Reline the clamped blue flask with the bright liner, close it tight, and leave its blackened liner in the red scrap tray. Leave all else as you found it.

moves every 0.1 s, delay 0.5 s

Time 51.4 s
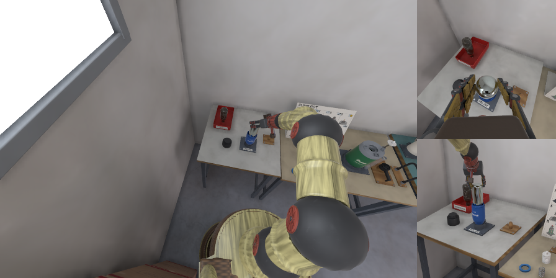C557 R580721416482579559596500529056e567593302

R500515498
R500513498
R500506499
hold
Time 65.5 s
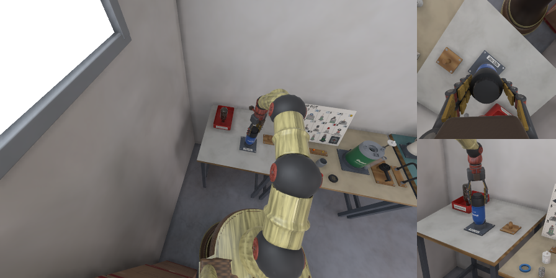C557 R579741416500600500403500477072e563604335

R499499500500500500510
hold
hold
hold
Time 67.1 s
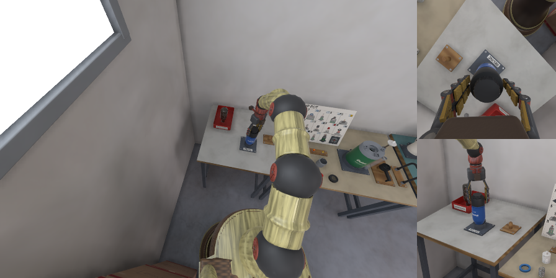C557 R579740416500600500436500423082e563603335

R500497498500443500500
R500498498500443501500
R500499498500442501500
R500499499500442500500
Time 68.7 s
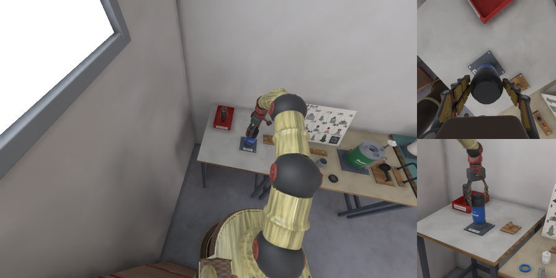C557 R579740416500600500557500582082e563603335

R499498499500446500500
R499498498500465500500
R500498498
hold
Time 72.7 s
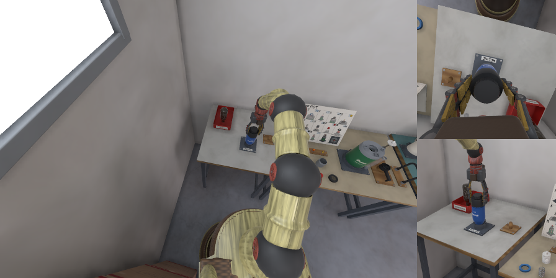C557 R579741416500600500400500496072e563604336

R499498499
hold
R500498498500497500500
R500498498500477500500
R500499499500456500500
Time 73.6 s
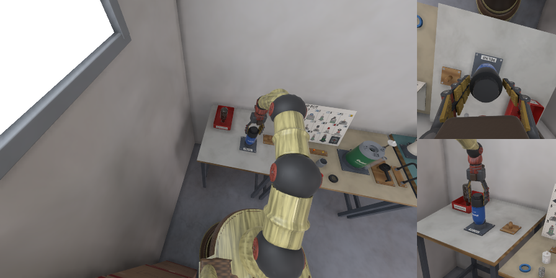C557 R579741416500600500401500483082e563603335

R500498498500443500500
R500498499500443500500
R499498499500442500500
R500498499500442500500
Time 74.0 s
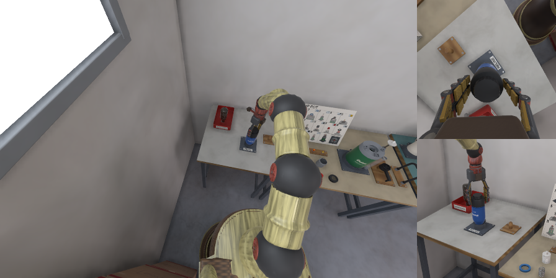C557 R579741416500600500444500417082e563603335

R500498499500442500500
R500498499500443501500
R500498499500443501500
R500499499500443500500
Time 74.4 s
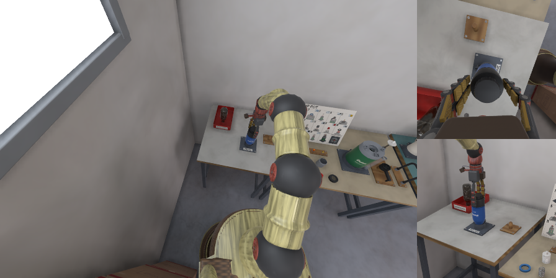C557 R579741416500600500534500406082e563603335

R500499498500442500500
R499498498500442500500
R500498499500442500500
R500498499500443500500
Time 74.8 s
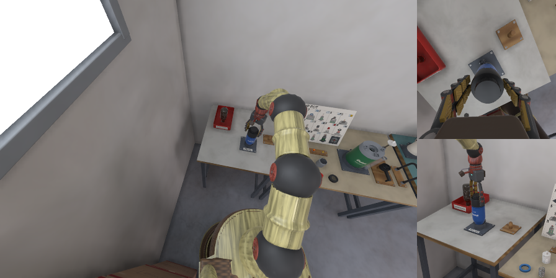C557 R579741416500600500592500462082e563603335

R500498499500443501500
R500498499500442501500
R500499499500442500500
R500499498500443500500
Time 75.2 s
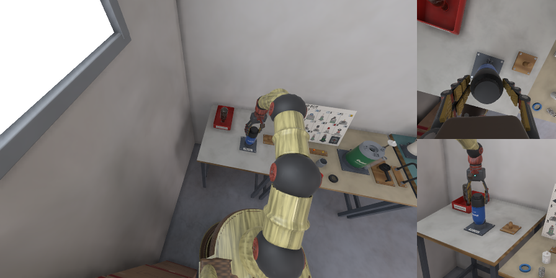C557 R579741416500600500594500534082e563603335

R499498498500443500500
R499498498500442501478
R499498499501442501500
R500498499501446501500
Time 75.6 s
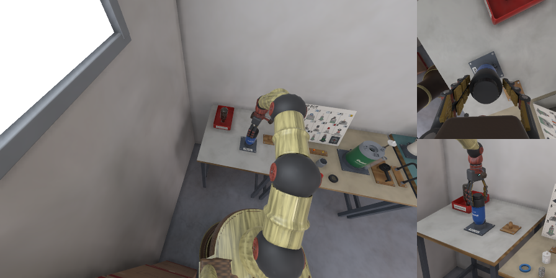C557 R579741416500600500538500592082e563603335

R500498499500466500500
R500498499500487500500
hold
R499499500501504500500
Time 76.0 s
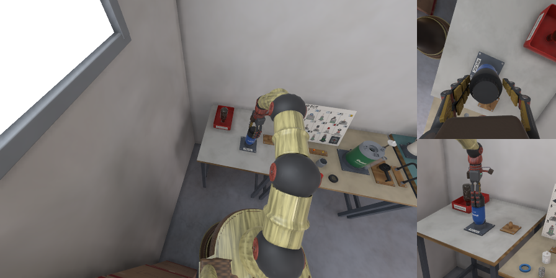C557 R579741416500600500449500586082e563603335

R499499500501524500500
R499499500500545500500
R499499500500556500500
R499499500500558499500
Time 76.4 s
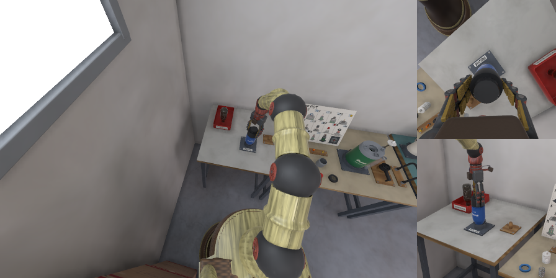C557 R579741416500600500432500573073e563603336

R499499500500559499500
R499499500500559499500
R499499500501559500500
R499499500501559500500
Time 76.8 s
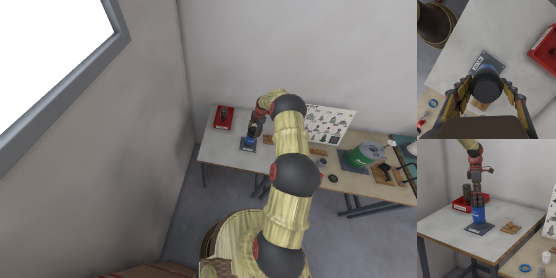C557 R579741416500600500487500599072e563603336

R499499500501559500500
R499499500501559499500
R499499500500559499500
R499499500500559499500
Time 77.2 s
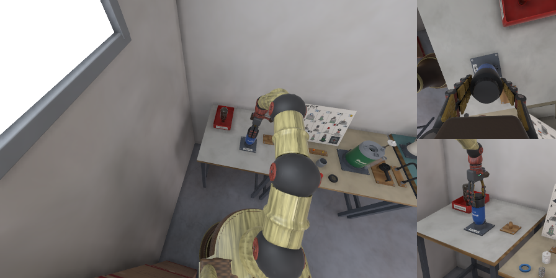C557 R579741416500600500557500582072e563603336

R499499500501558499500
R499499500501558498500
R499499500500559498500
R498499500499559499500
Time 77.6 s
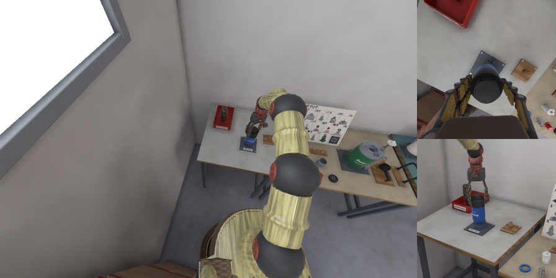C557 R579741416499600499600501503072e563604336

R498499500499559499500
R498499500499559499500
R498499500499559499500
R498499500500559499500
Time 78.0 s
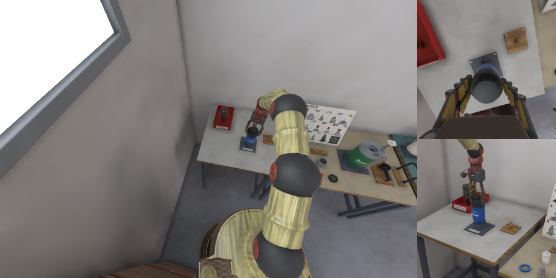C557 R579741416499600501576501436072e564603336

R499499500500558499500
R499499500500558500500
R499499500500559500500
R499499500500559500500
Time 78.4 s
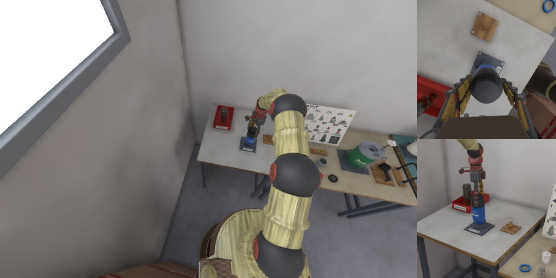C557 R579741416500600500503500400072e563603336

R499499500501559500500
R499499500501555499500
R499498500500536499500
hold
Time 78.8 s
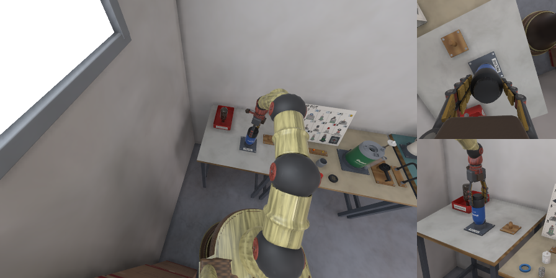C557 R579742416500600500429500430072e563604336

hold
R499498500501501499500
hold
Re499511501
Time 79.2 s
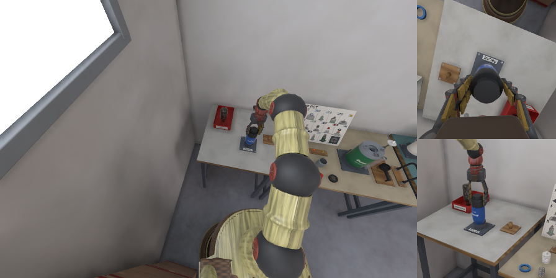C557 R579742416499600500400499494072e564604336

hold
hold
R499498500500501499510
hold
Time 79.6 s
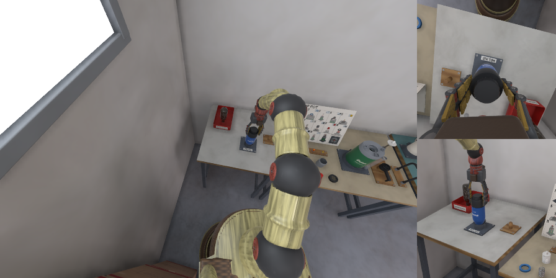C557 R579742416499600500400499496072e564603336

hold
hold
hold
hold
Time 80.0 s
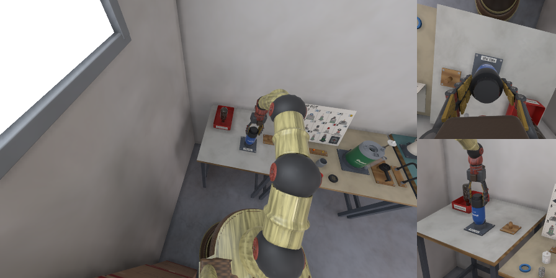C557 R579742416499600500400499496072e563604336

R500498498500496500500
R500498499500478501500
R500499499500459501500
R500499499501448500500
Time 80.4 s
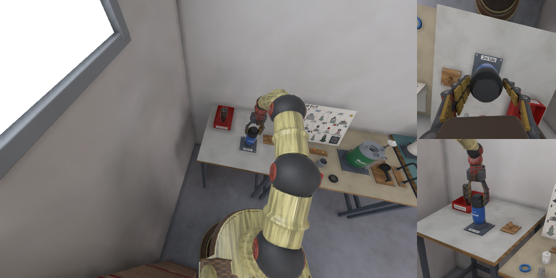C557 R579742416500600500400500496082e563604335

R499498499501446500500
R499497499500446500500
R500497499500446500500
R500499498500446501500
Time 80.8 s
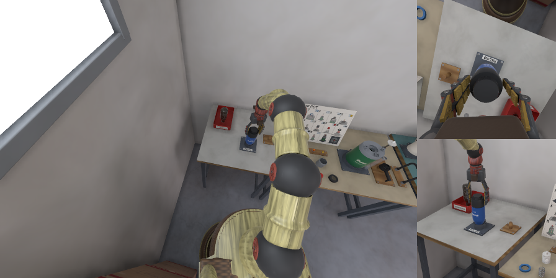C557 R579742416500600500409500458082e563604335

R500499498500446501500
R500498499500446500500
R500498499500446500500
R500498499500446500500
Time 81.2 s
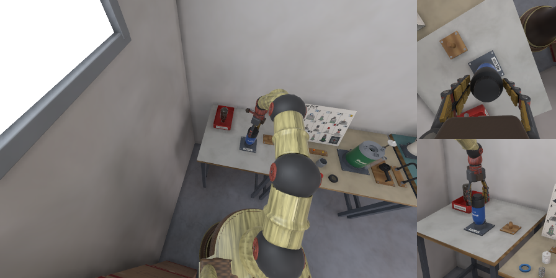C557 R579741416500600500456500410082e563604335

R500498499500447500500
R500498499500447500500
R500498499500446500500
R500499498500446501500
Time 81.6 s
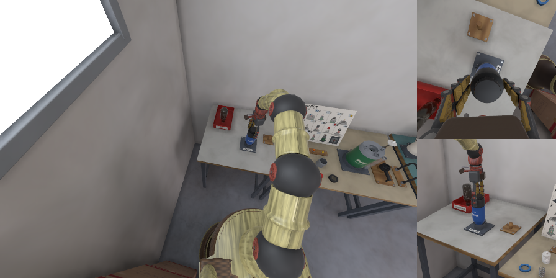C557 R579742416500600500541500409082e563604335

R500498498500446501500
R500498498500446500500
R500498499500446500500
R499499499500446500500
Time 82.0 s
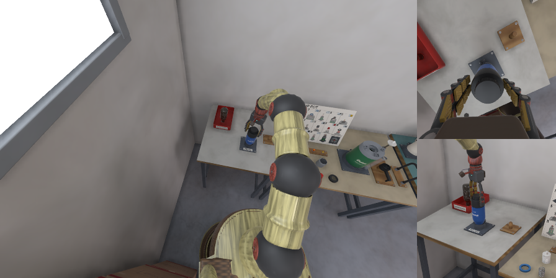C557 R579742416500600500593500464082e563604335

R500499499500446500478
R500498499500446500500
R500498499500450501500
R500498499500468501500
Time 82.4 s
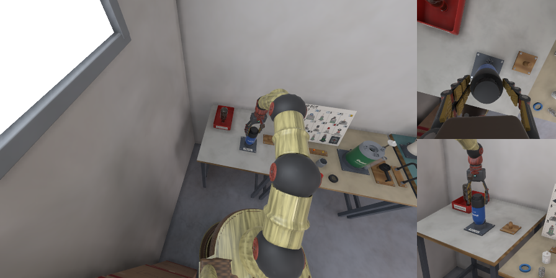C557 R579742416500600500591500540082e563604335

Re499510500
R500498499501498500500
R499498498501504500500
R499498498500523499500
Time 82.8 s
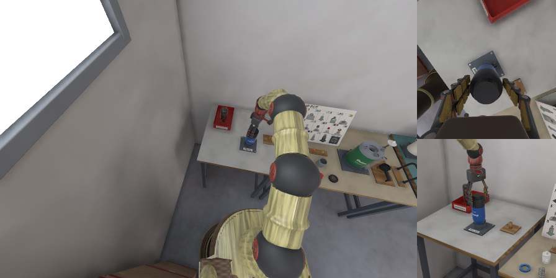C557 R579742416500600500547500588082e563604336

R500498500500543499500
R500498499500554500500
R500498499501556500500
R500498499500556499500
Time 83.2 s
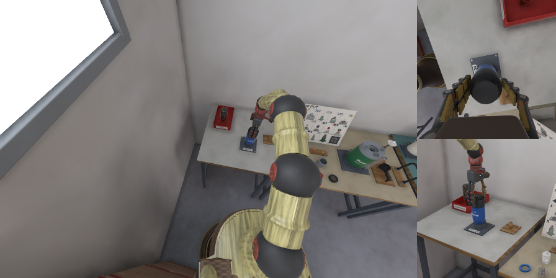C557 R579742416500600500542500591073e563604335

R499498499500556499500
R499498499501556499500
R499498499501556499500
R499498499500556499500
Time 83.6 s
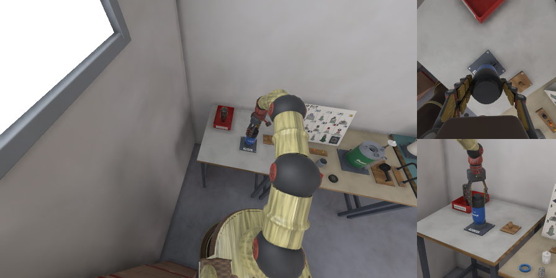C557 R579742416500600500593500537072e563604335

R498498499500557499500
R498498499500557499500
R498498499499556499500
R498498500499556499500
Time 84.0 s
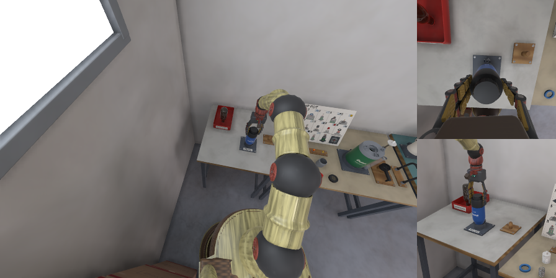C557 R579742416499600500591501458072e563604335

R498498500499556499500
R498498500499556500500
R498498500499552500500
R498498501499534500500
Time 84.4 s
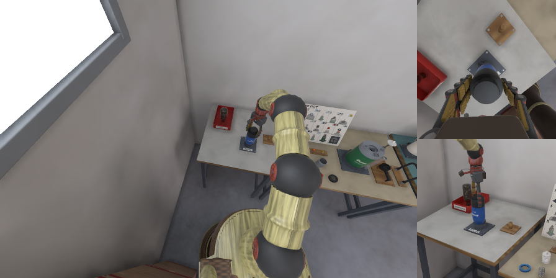C557 R579742416499600501531501405072e563604335

R498498501
hold
R499498500501502500500
hold
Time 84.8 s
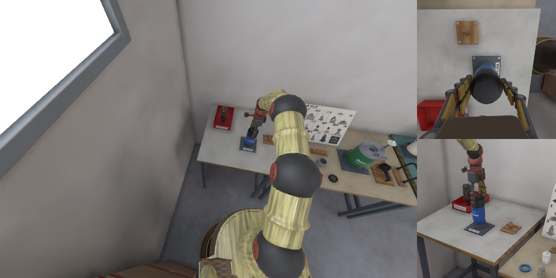C557 R579742416500600500459500409073e563604336

hold
R500498500501501500520
hold
hold
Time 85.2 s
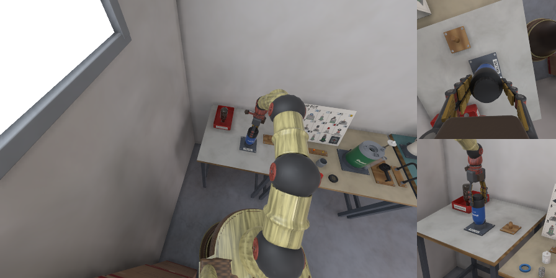C557 R579742416500600500454500411072e563604336

hold
hold
hold
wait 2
R500496498500500500505
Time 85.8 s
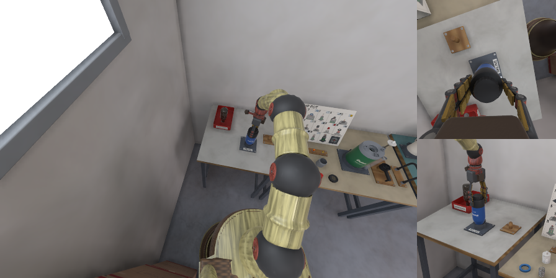C557 R579742416500600500453500411080e563604336

R500484499
R500468499500500500513
R500451499
R499445497500500500518
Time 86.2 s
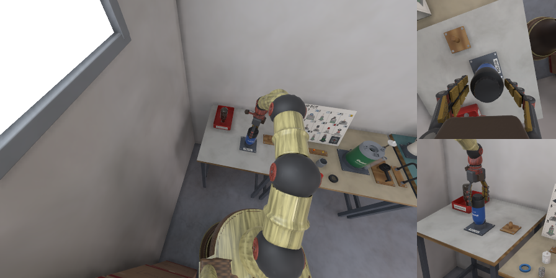C557 R579742416500600500453500412092e563604335

R499449498
R499460499
R500477499
hold
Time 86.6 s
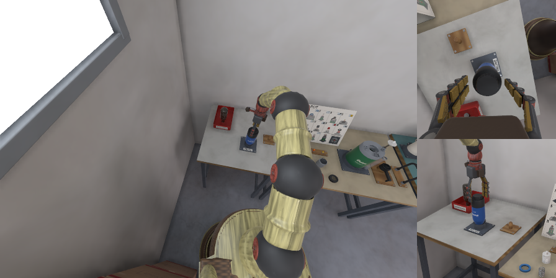C557 R579728416500600501453501412099e563596332

hold
hold
hold
hold
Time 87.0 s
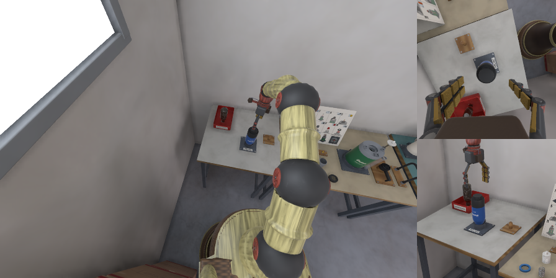C557 R579714416500600501453501412110e562586328

hold
hold
hold
hold
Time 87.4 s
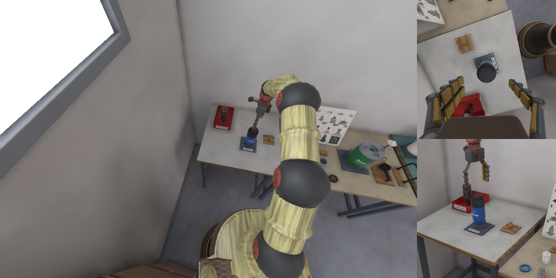C557 R579715416500600500453500412110e562586328

R500498499
hold
hold
hold
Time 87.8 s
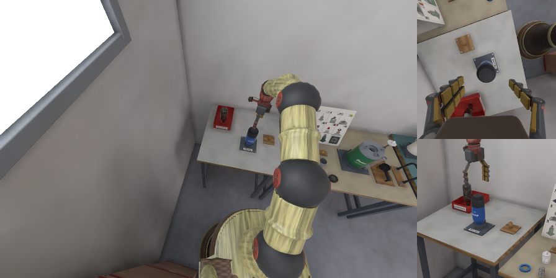C557 R579715416500600500453500412110e562586328

hold
hold
hold
hold
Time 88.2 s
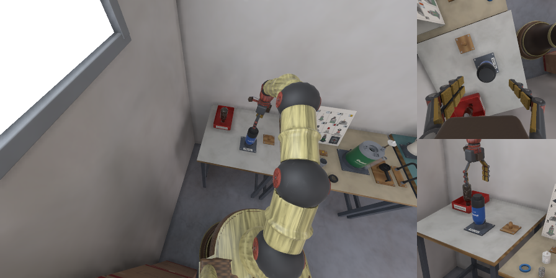C557 R579715416500600500453500412110e562586328

hold
hold
hold
hold
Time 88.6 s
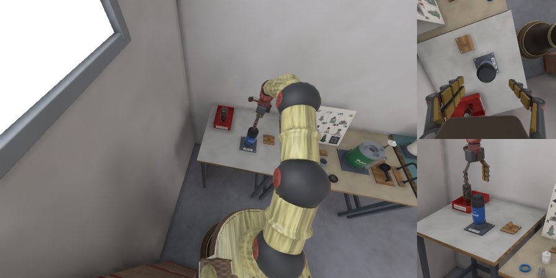C557 R579714416500600500453500412110e562586328

done
